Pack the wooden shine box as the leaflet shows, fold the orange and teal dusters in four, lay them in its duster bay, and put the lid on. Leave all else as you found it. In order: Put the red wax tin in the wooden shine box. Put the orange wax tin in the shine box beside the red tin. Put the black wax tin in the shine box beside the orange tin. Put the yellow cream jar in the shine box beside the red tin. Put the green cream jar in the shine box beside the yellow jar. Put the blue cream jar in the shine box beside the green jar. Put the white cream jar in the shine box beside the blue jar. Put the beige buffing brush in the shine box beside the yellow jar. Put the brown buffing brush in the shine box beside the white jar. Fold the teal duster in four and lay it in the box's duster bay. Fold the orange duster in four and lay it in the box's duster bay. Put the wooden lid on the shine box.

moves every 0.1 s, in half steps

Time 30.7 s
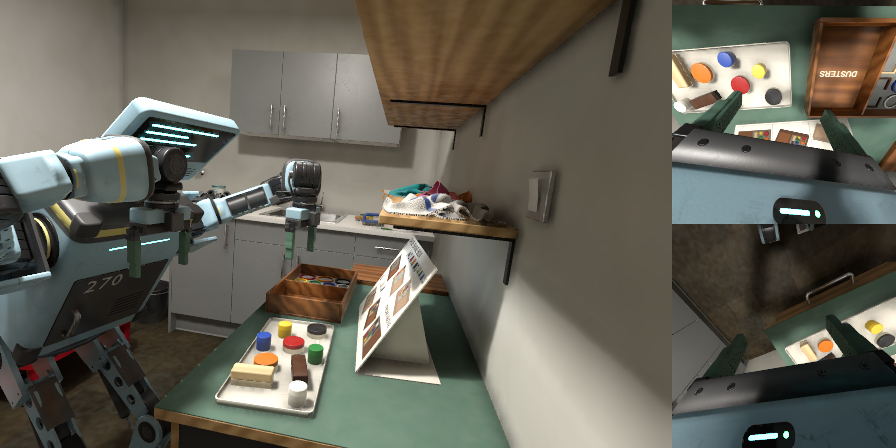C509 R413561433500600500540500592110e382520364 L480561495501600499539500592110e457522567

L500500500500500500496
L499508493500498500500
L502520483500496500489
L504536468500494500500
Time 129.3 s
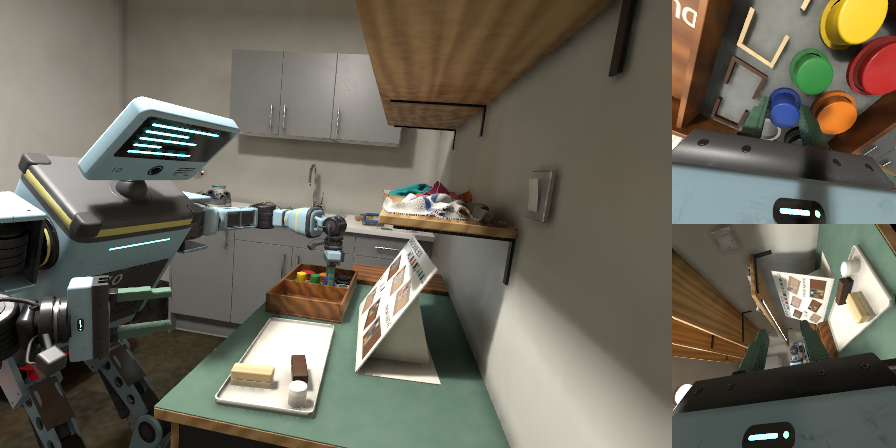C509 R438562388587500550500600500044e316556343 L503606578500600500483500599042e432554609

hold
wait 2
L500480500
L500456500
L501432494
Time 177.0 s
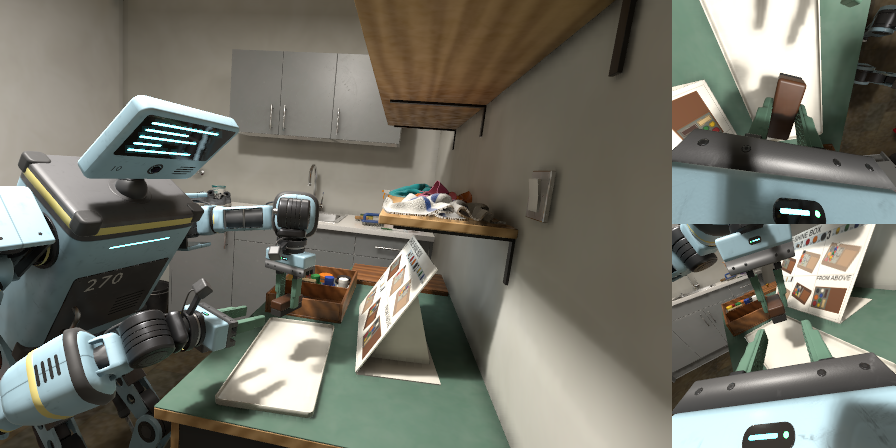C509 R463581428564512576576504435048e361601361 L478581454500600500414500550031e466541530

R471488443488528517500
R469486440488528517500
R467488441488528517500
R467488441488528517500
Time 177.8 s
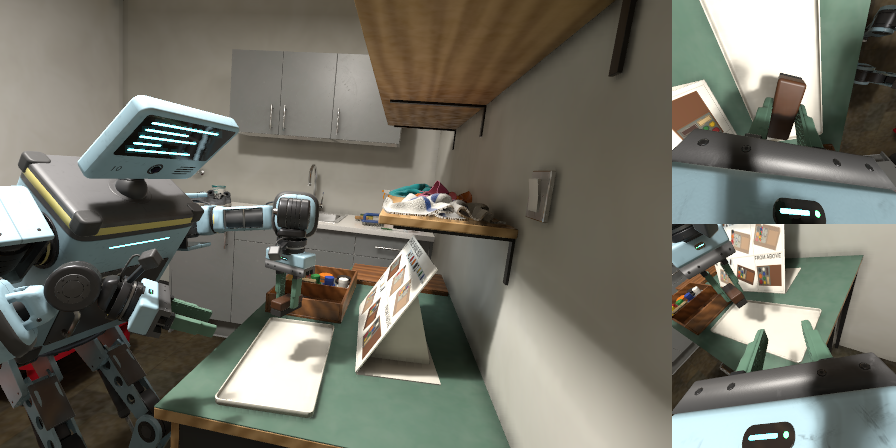C509 R449575402582542539540506409048e342581346 L478581454500600500414500550031e466541530

R466488440487528519500
R468488446488526517500
R473490455490522513500
R480494467493516511500
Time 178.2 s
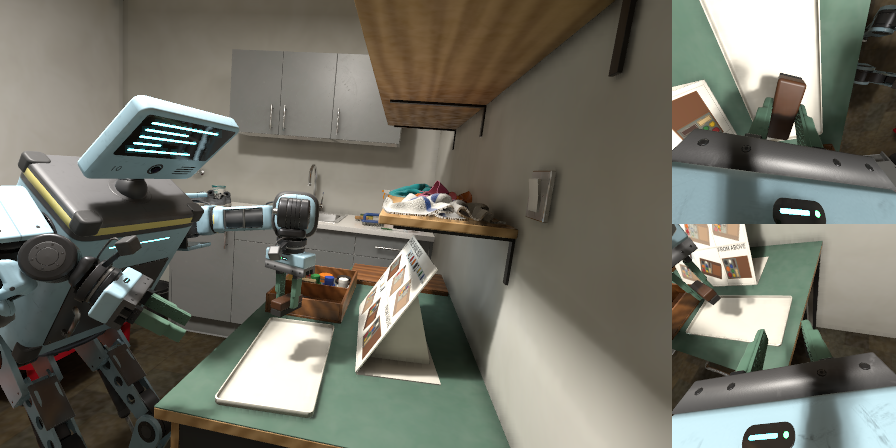C509 R442572391582554519521502402048e337574344 L478581454500600500414500550031e466541530

R487496477495510507500
hold
hold
hold
hold
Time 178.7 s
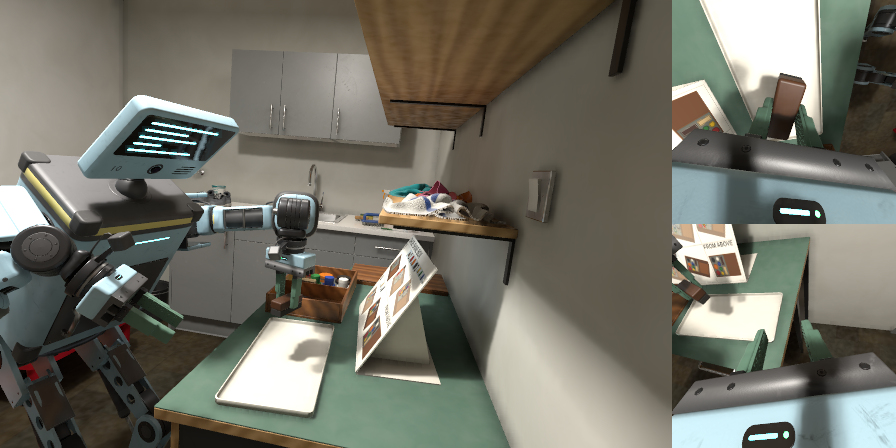C509 R440572388581557514517500401048e336572343 L478581454500600500414500550031e466541530

L503502513500494500500
L506504529500486500500
R500500500 L511508548500476500500
L514510558500468500500
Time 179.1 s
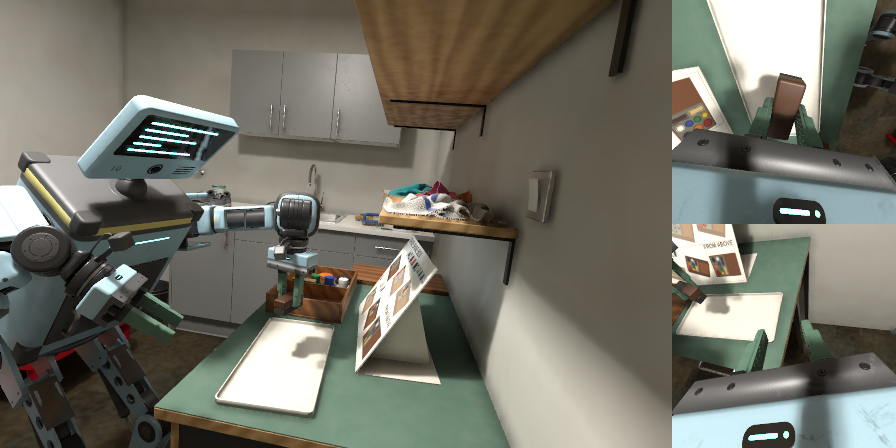C509 R440572388581557514517500401048e336572343 L479582460500600500409500542031e467541535

L514512564500466500500e501502564
L514512564500466500500e498498561
L514512564500466500500e497504557
Re499496498 L514512564500466500500
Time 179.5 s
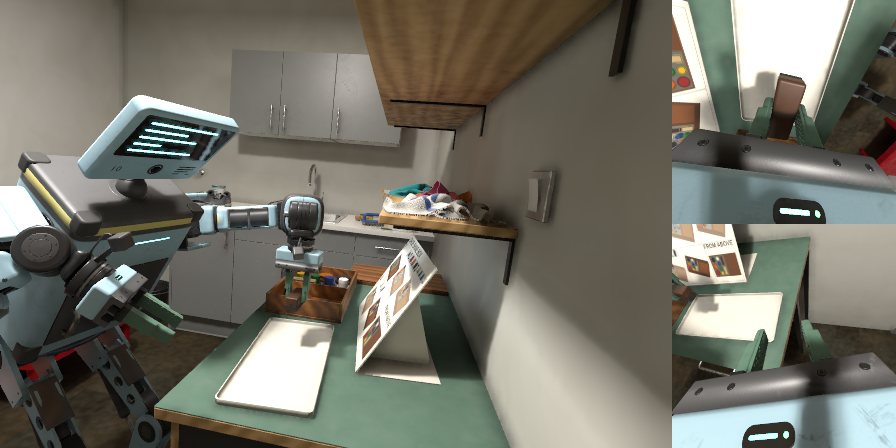C509 R440572388581557514517500401048e336572343 L482585474500600500401500517031e467542549

L514512564501466502500
L514510564501466502500
L515512565502466499500
L516510567502466499500
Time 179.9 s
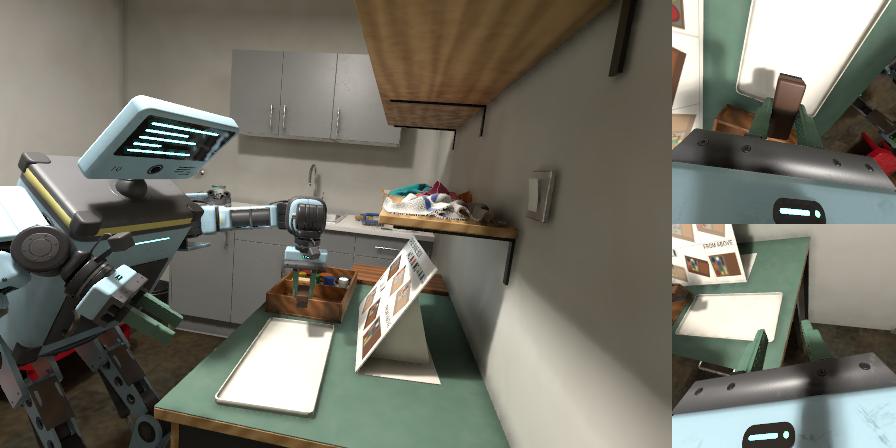C509 R440572388581557514517500401048e336572343 L485588487500600500400500492031e465544561

L516510567500464500500
L516508567500466500500
L518504566500466500500
L519500564501466502500
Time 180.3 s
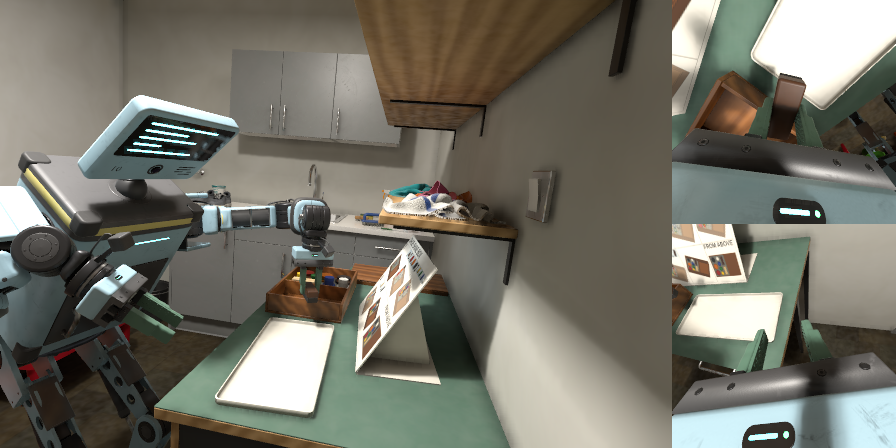C509 R440572388581557514517500401048e336572343 L489589502500600500406500466031e461546573

L519500567501466502500
L520500569502466499500
L520500569502466499500
L520500569500466500500e476496540
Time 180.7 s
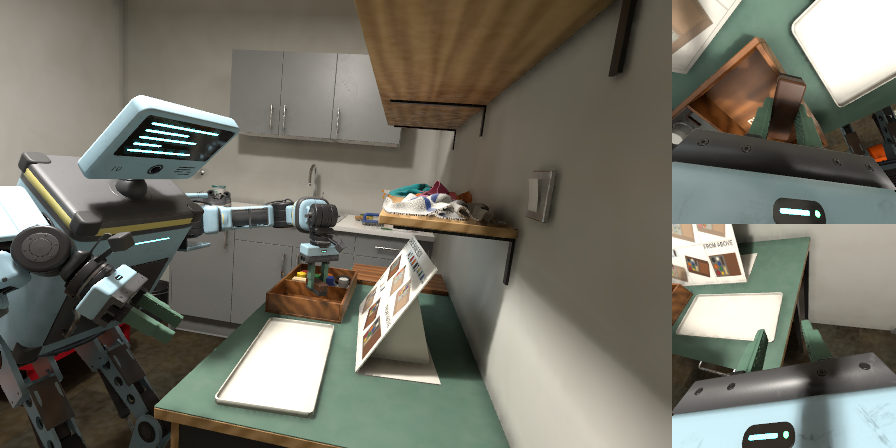C509 R440572388581557514517500401048e336572343 L494589517500600500418500443031e456547583

L520500569500466500500
L520500569500466500500
L522500570500466500500
L520500572502466499500
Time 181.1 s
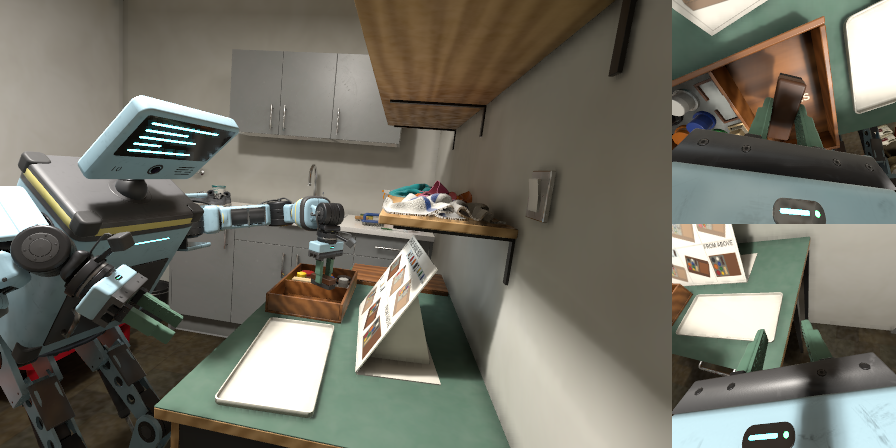C509 R440572388581557514517500401048e336572343 L498589532500600500435499424031e450547591

L519500570502466499500
L520500569500466500500
L522500570500466500500
L520500569502466499500
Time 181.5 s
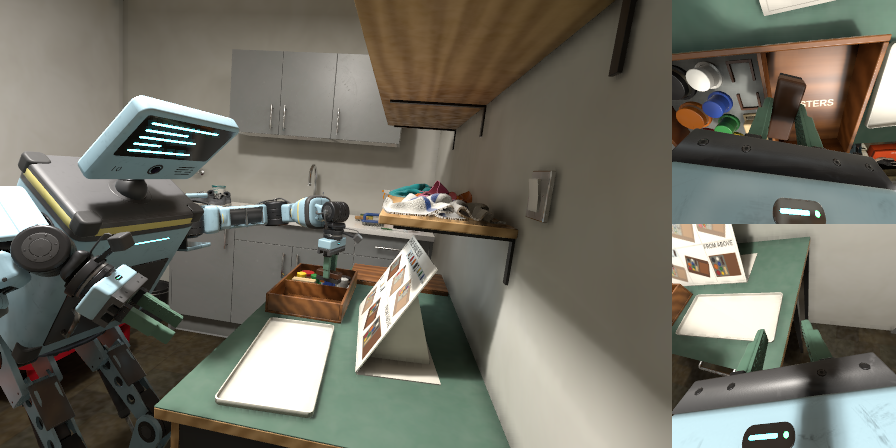C509 R440572388581557514517500401048e336572343 L503589547500600500456500410031e445548597

L518500563502466499500
L517502556500468500500
L514512548500474500500
L512524542500482500500
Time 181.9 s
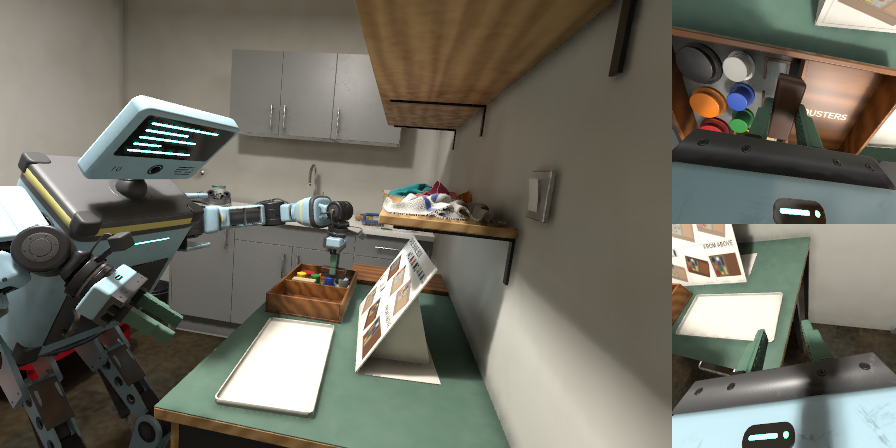C509 R440572388581557514517500401048e336572343 L506591559500600500478500402031e442549600

L509542526500490500500
L505554512e498506504
L501548504
L500532500
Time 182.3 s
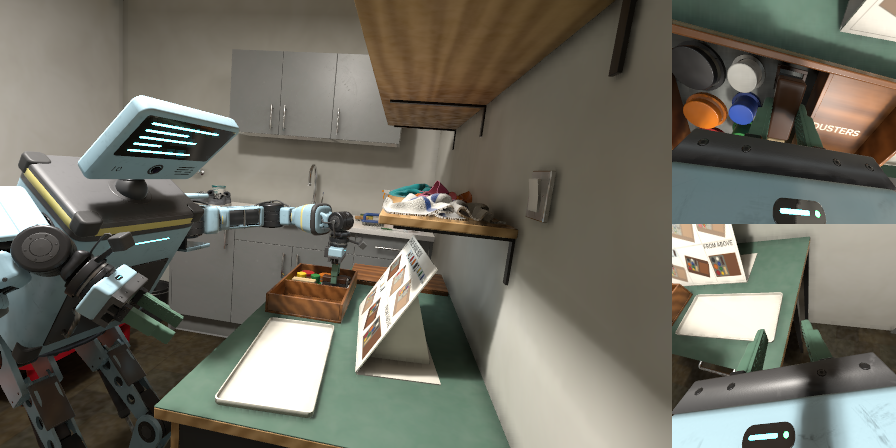C509 R440572388581557514517500401048e336572343 L508600563500600500483500402031e441551602

L499516498
hold
L500500500
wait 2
L499502498
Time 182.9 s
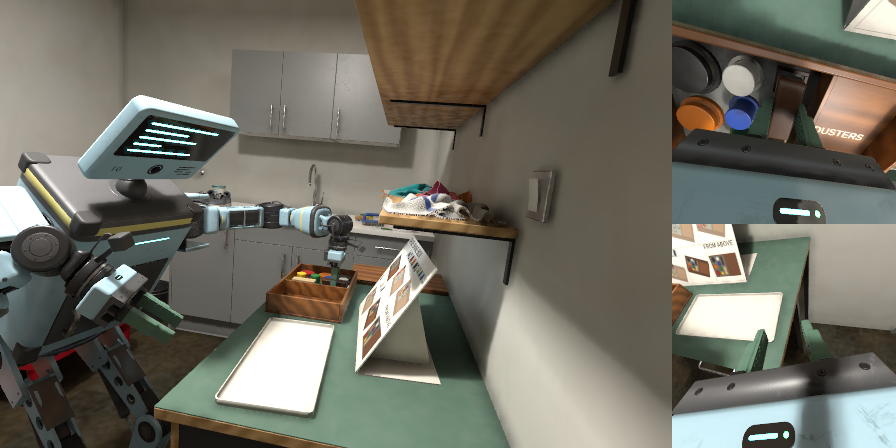C509 R440572388581557514517500401048e336572343 L508602563500600500482500402031e441551602

L497508497
L497514497
L499516498
L500514500
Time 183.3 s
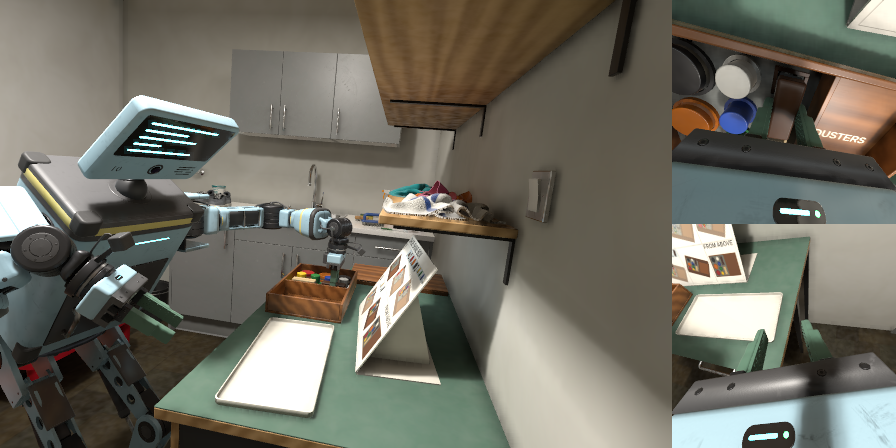C509 R440572388581557514517500401048e336572343 L507605562500600500482500402031e441552602

L500508500
L500508500
hold
hold
L500506500503500503510
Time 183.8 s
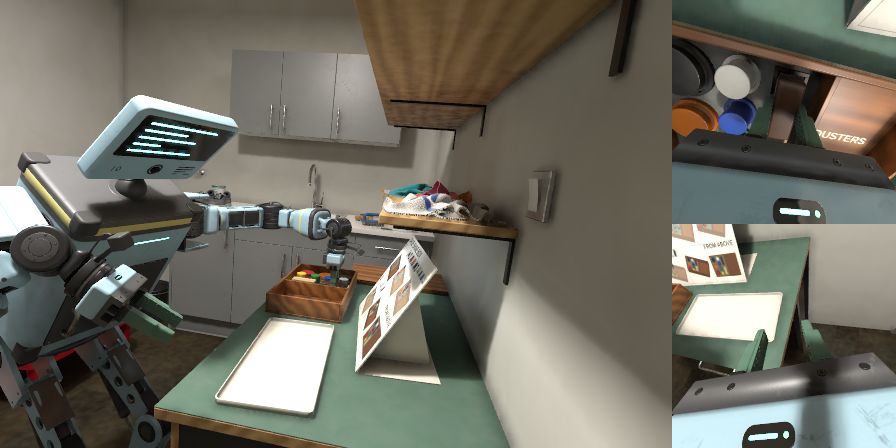C509 R440572388581557514517500401048e336572343 L507605562501600499482499402031e440552602

L500506500503500503508
L500506500
hold
hold
hold
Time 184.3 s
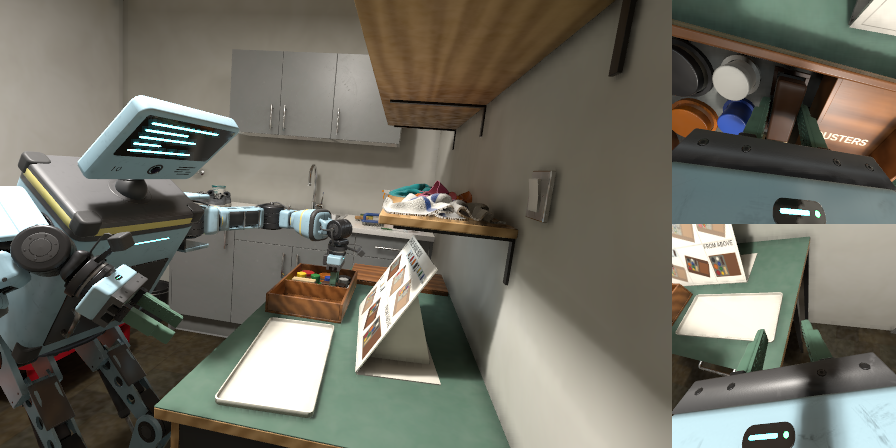C509 R440572388581557514517500401048e336572343 L507606562500600500482500402039e441552602

hold
L500484500500500500504
L500466500500500500512
L500448500
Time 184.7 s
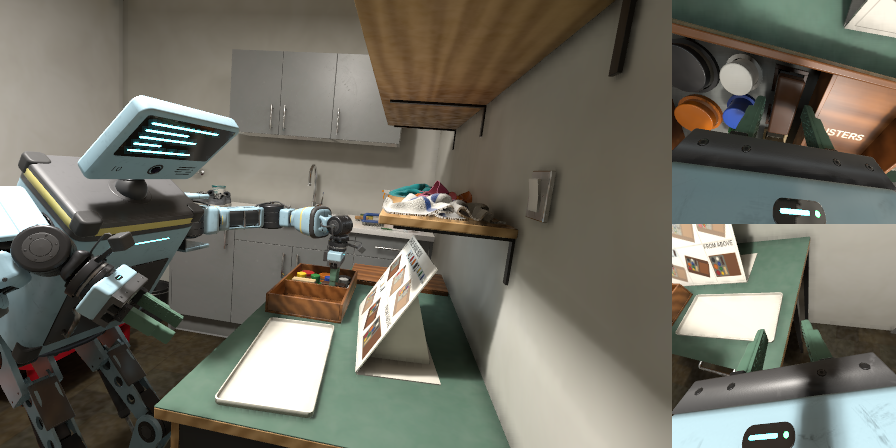C509 R440572388581557514517500401048e336572343 L507602562500600500482500402051e441552602

L502436499500500500506
L502436499
L500444500500500500503
L500458500
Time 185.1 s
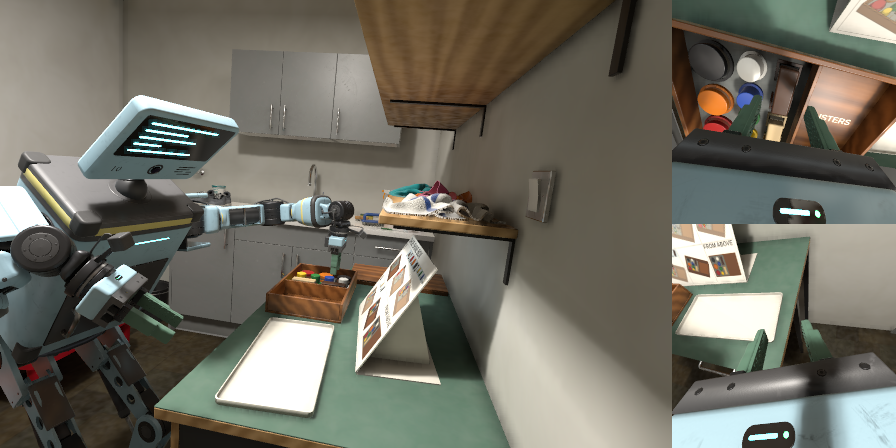C509 R440572388581557514517500401048e336572343 L507589562500600500482500402060e442549601

L500470500
L500486500
hold
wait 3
R500496500 L500496500
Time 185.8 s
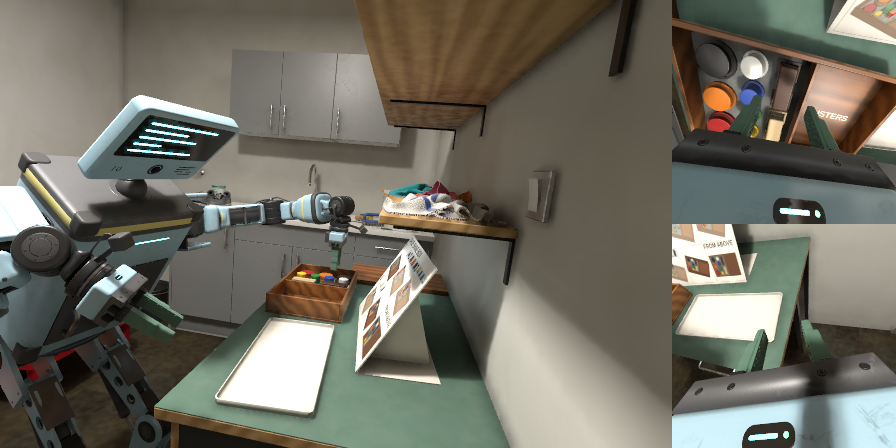C509 R440572388581557514517500401048e336572343 L507586562500600500482500402060e442548600

R500488500e508500504 L500486500e500492500
R500474500e508494506 L502474499499500498500e500486500
R500464500e508484509 L502462499e500478497
R500452500e509474508 L501454502e502472496
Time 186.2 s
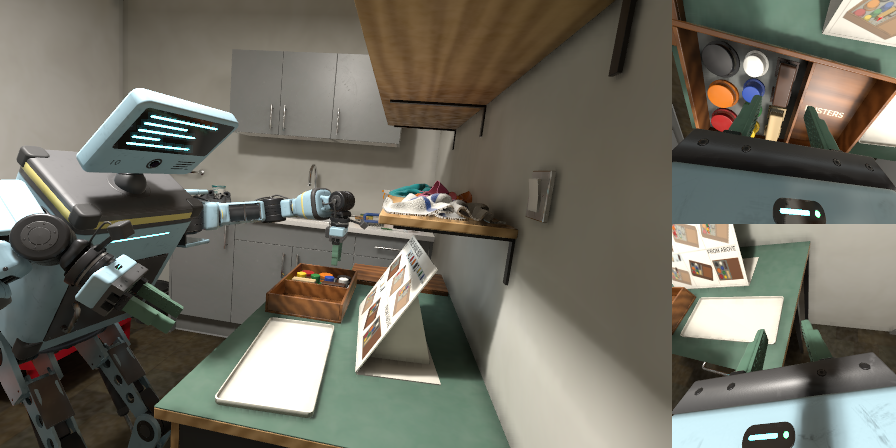C509 R440566388581557514517500401048e338570344 L507580562500600500482500402060e442545600

R500444500e512470505 L498444501e503470495
R500450500e509468505 L500448500e502470496
R500456500e504468505 L500456500e500468497
R500458500499500498500e502468506 L500458500502500499500e500466497
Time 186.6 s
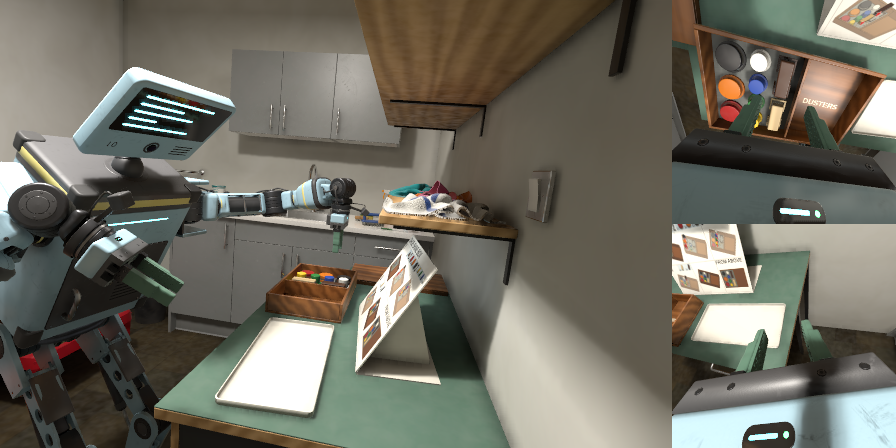C509 R440555388581557514517500401048e339563345 L507569562500600499482500402060e443538599

R500458500e499466506 L500460500e499466498
R500458500e499464506 L500460500e497464497
R500456500e499462506 L500456500499500498500e497462497
R500454500e499460506 L500454500e497460497
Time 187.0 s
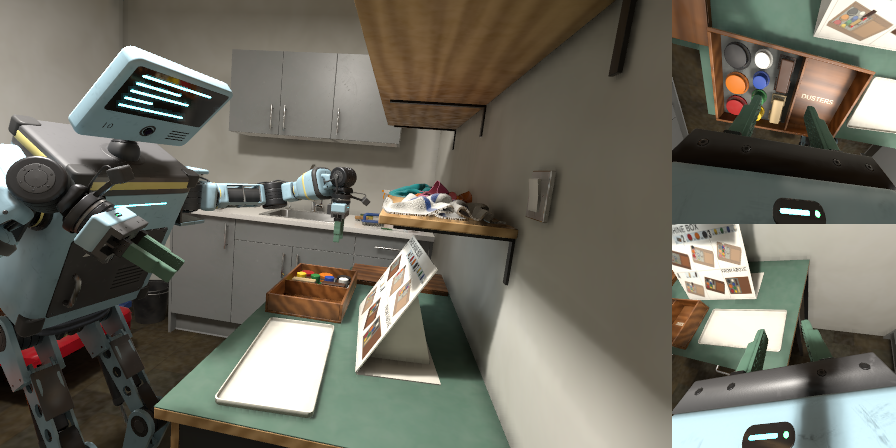C509 R440546388582556514517499401048e340555346 L507560562501600500483500402060e442530598

R500456500e498462507 L500456500e498460494
R500456500e496460508 L500456500e498458494
R500456500e494458508 L500456500e498456494
R498458501e495458509 L500458500e496456493
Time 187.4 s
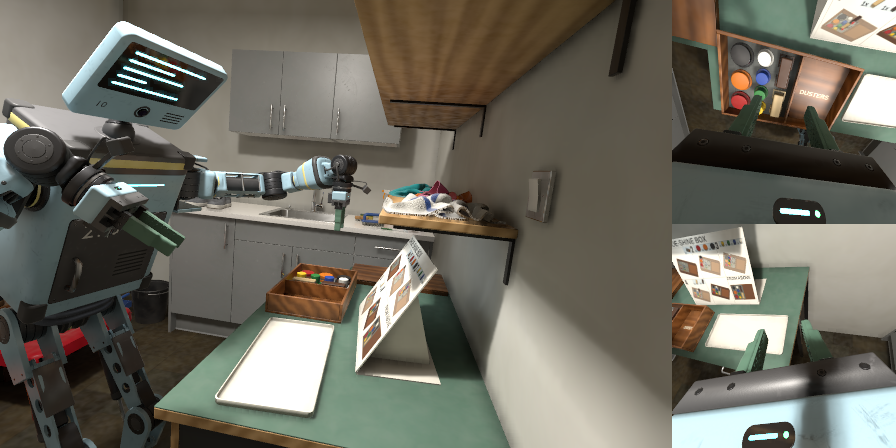C509 R440536388582556514517499401048e339547348 L507550562502600499483500402060e442521597

R498462501e493460511 L500462500e496458493
R500466500e492462512 L500466500e495460491
R502476499e489466515 L500476500501500502500e494462489
R503490497501502502500e489476515 L500488500e494474489
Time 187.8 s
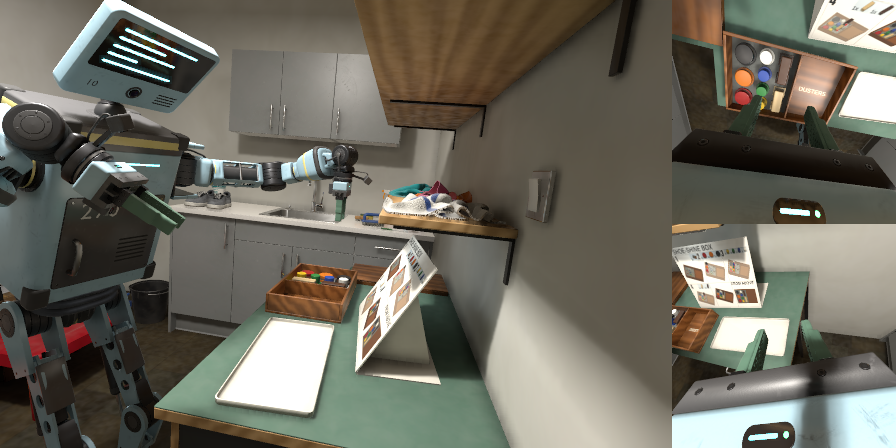C509 R440529388582556514517499401048e337538351 L507543562501600500483500402060e441513595

R502504499e495492509 L502502499500500503500
R500508500500500503500e500504503 L500508500
R500502500
hold
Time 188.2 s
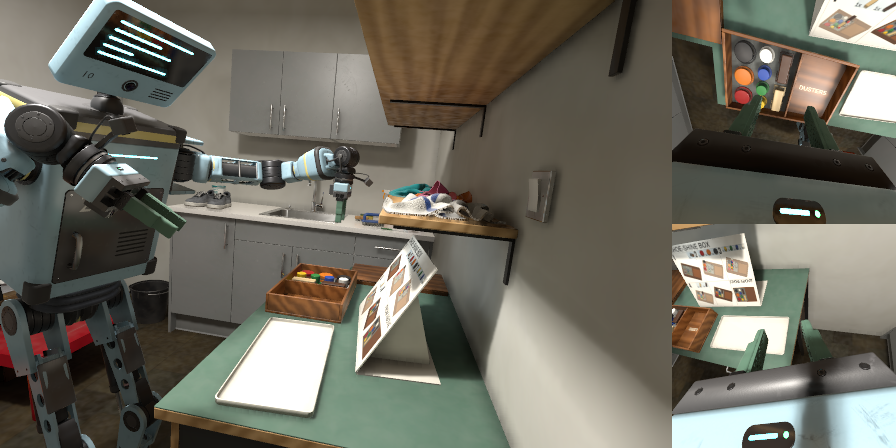C509 R441530388581558514517500401048e337538352 L507544562500600500483500402060e441512594

hold
hold
R494496499 L499498498 B502500501
R486498499 L496498495500502500500 B504501503
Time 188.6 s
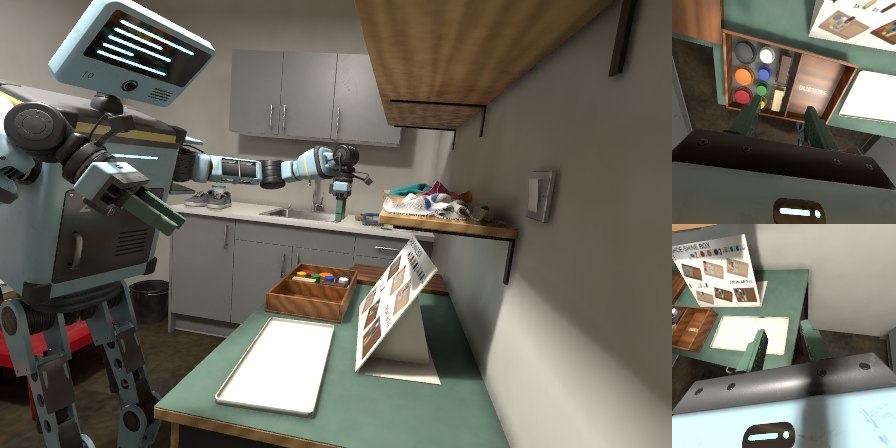C509 R440529388581557514517500401048e337538352 L507543562500600500483500402060e441512594

R481498495502502499500 L491498492 B507502505
R473500496500504500500 L488500489500504500500 B510502506
R466500494500504500500 L485500489 B512502507
R462500492 L484498484500504500500 B513502509
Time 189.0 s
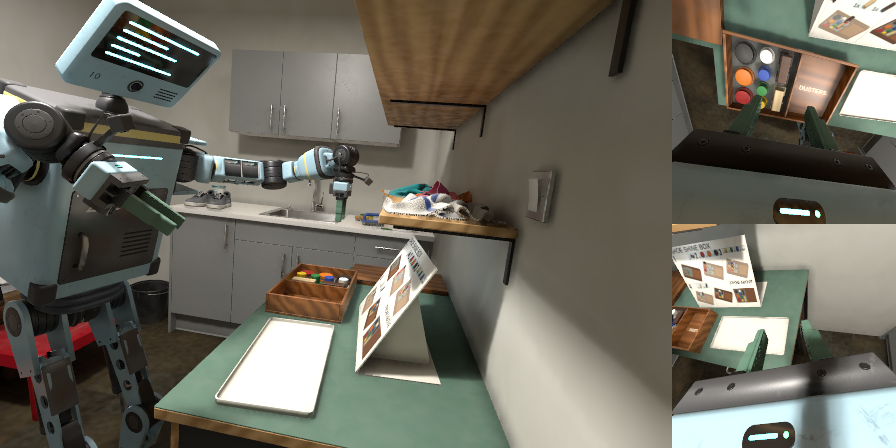C509 R440529388581557513516500401048e336536349 L507544562500600500482500402060e442512596

R458500493500502500500 L480498483500504500500 B514503510
R456498494500504500500 L482498484500504500500 B514503510
R461498496500504500500 L483500486 B514503509
R465500495500504500500 L484500487500502500500 B513502508
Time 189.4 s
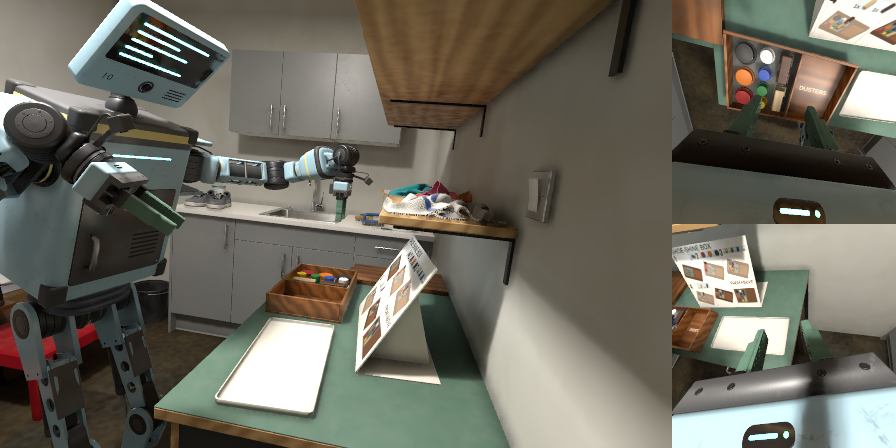C509 R440529388581557514517500401048e335531346 L507543562500600500483500402060e444512599

R468500493 L484498487500504500500 B511502507
R472500495501502502500 L487498490 B509502506
R479500499 L489498493500502500500 B507501505
R490500500
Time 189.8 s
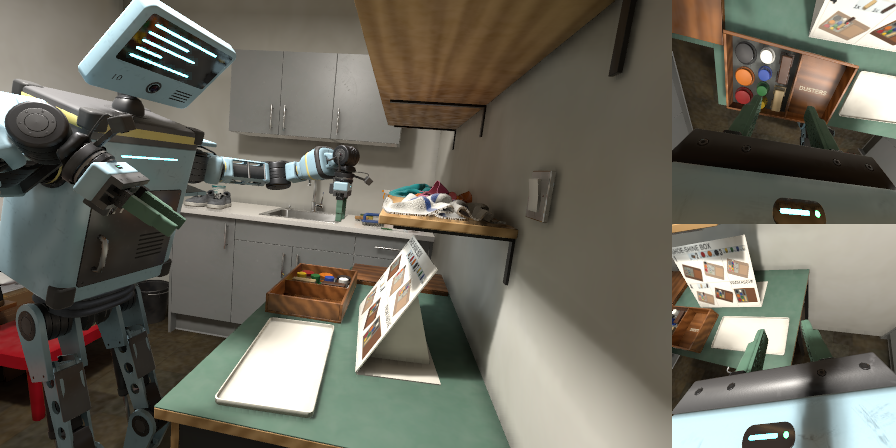C509 R441529388581557514517500401048e334526344 L507543562500600500482500402060e445513601

R496500498
hold
hold
hold
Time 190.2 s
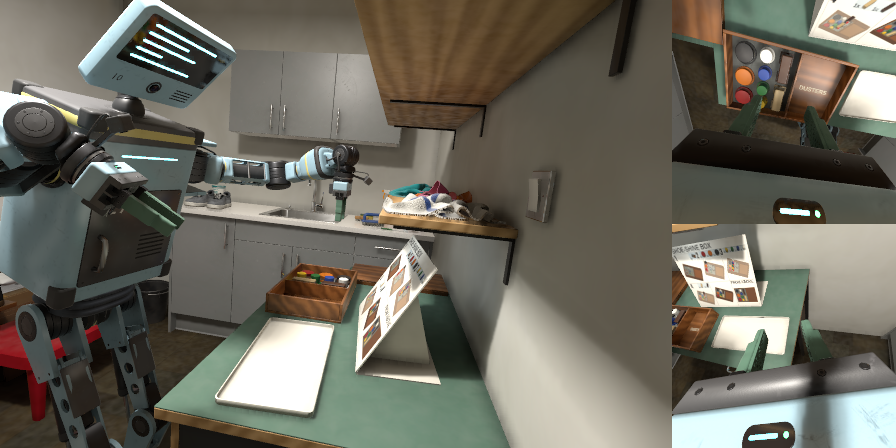C509 R440529388581557514517501401048e333525344 L507543562500600500482500402060e445513601

hold
hold
hold
hold
L499500498
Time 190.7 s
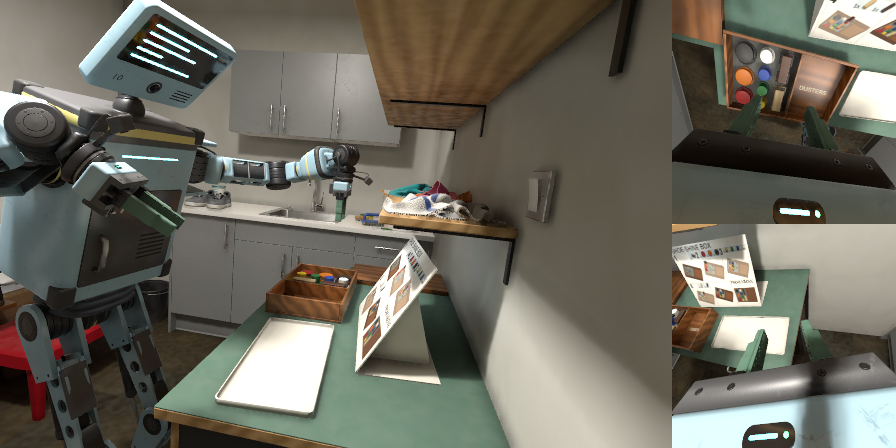C509 R440529388581557514517500401048e333525344 L507543562500600500482500402060e445513601

L497500497 B502500502
L493500495500502500500 B504501503
L492500494 B506501504
L491502492500502500500 B508501505
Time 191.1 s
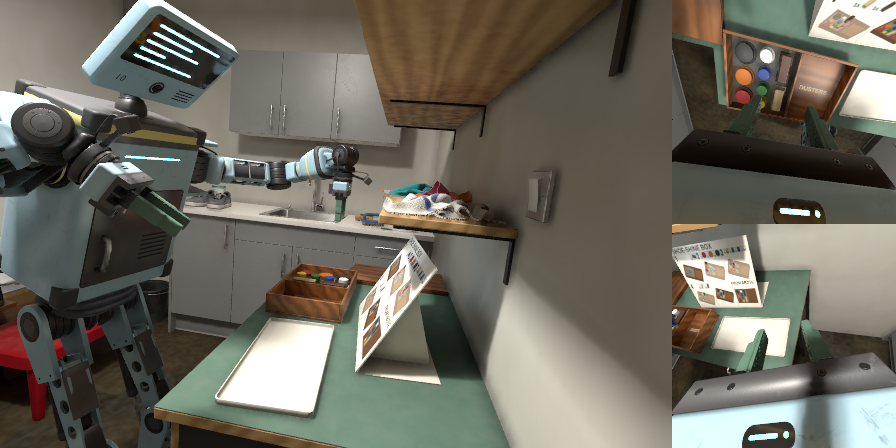C509 R443529388581557515518500402048e336525344 L507543562500600500482500402060e445513602

L490500490500502500500 B510502506
L487500487500502500500 B511502507
L484500487500504500500 B512502508
L483500486498504501500 B513502509
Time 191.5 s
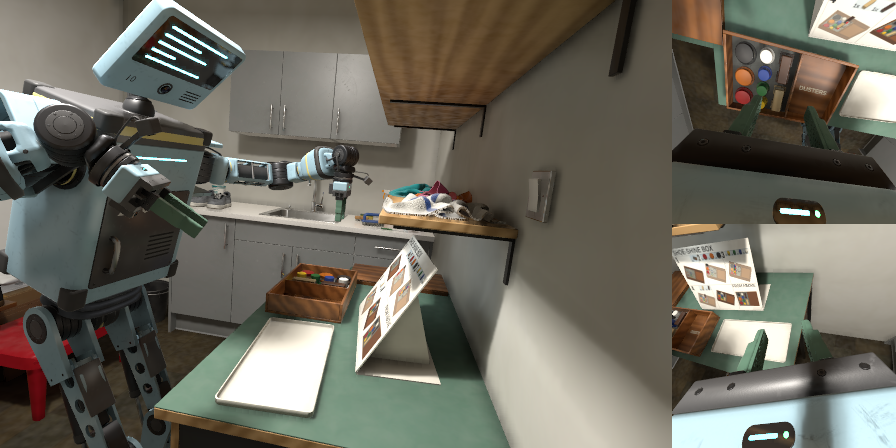C509 R450529389580557517520500402048e344525342 L507543562501600500482500402060e446513604

L482500484498504501500 B514503510
L482502484500504500500 B514503511
L480500485500504500500 B515503511
L478500482500504500500 B516503511
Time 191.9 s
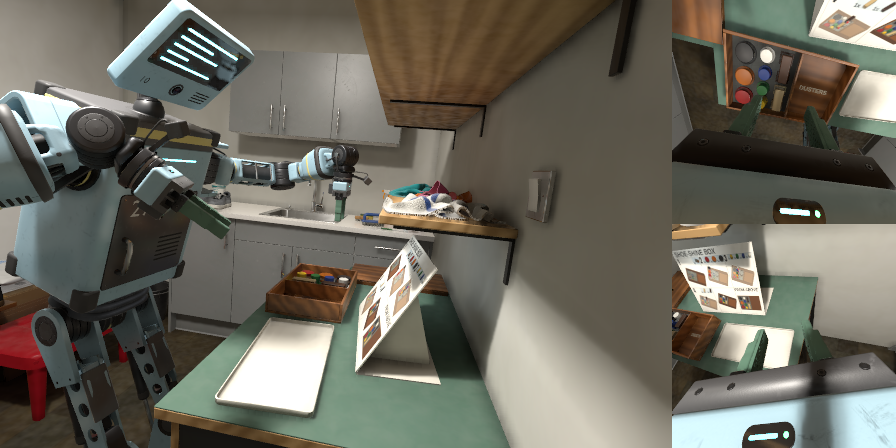C509 R460529392580557519523500403048e354525341 L507543562500600500482500402060e448513607

L479500481500504500500 B517503511
L480500483501504502500 B516503511
L479500484501504502500 B516502511
L478500482498506501500 B516502511
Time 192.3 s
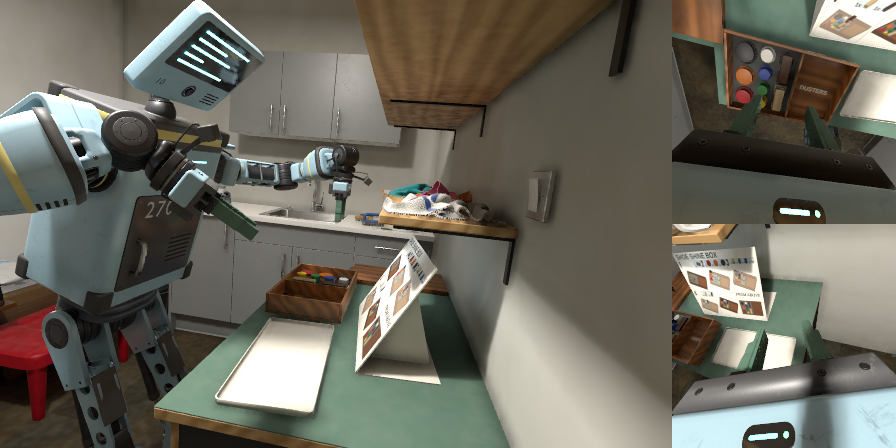C509 R470529394579557522527500404048e366525340 L507544562500600501482501402060e450513609

L479498484 B515503511
L482500484500504500500 B514503510
L481500487500504500500 B513503509
L483500486500504500500 B513502508
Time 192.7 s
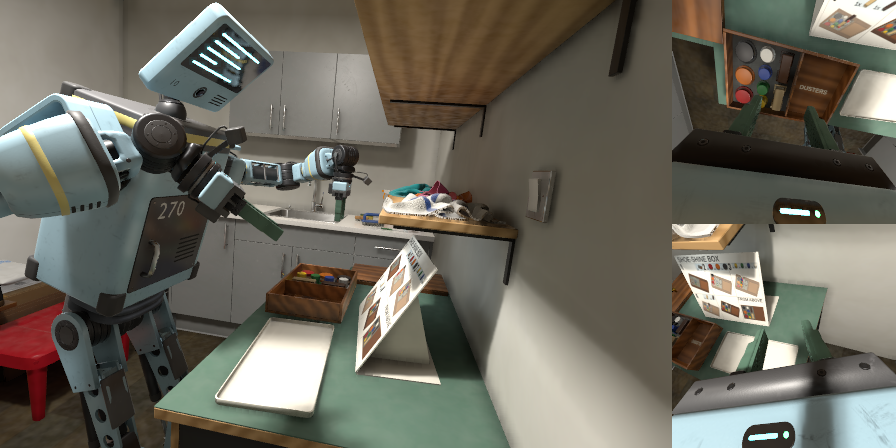C509 R479529396578557524529500404048e377525340 L506543562500600500482500402060e452513611

L484500487 B512502508
L488500489500502500500 B510501507
L490500490500502500500 B508501506
L489498493500502500500 B506501504
